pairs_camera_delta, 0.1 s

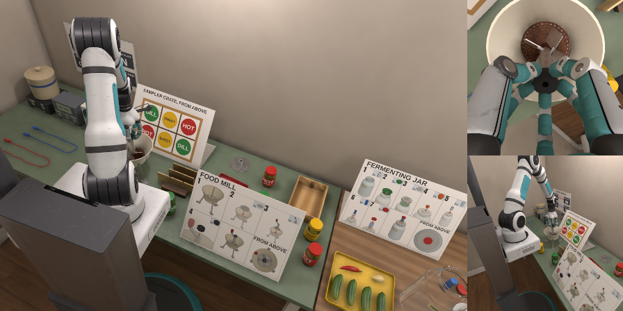R -442 -84 1335, -10 70 71, -39 63 -67, 27, tips 0 -21 147, 20 -6 147, 13 18 147, -13 18 146, -20 -6 147. Base. Camera 1924, 10 -70 -71

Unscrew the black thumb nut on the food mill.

position x=+0 y=+1 z=+0 rotation rx=+1.8 ry=-13.3 rz=-13.5 grip=-15 thumb thumb_x=+0 thumb_y=+13 thumb_z=-7 index index_x=-19 index_y=+3 index_z=-10 middle middle_x=-11 middle_y=-16 middle_z=-10 ring ring_x=+11 ring_y=-11 ring_z=-8 little little_x=+16 little_y=+4 little_z=-8 | base forward=+0 left=+0 turn_left=+0.0
